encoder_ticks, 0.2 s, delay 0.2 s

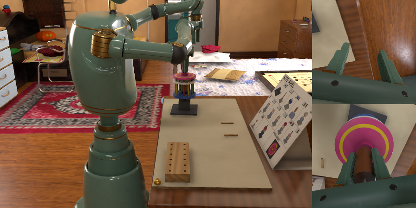R joints 85 -4 -76 87 126 -132 -69, 398 88 247, 0 0 -100, -43 90 0, 28. L joints 115 65 -97 96 142 -123 49, 466 389 334, 1 0 -100, 43 91 1, 52. Torso joints 361. Base. Camera 389 -1715 730, -7 93 -35, 100 7 -3
3014,2002,1189,3040,3485,548,1267,28,3359,2785,942,3142,3659,648,2606,52,361,0,0,2048

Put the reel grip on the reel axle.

3007,2002,1188,3041,3477,551,1264,0,3358,2785,942,3141,3659,648,2606,52,361,0,0,2048
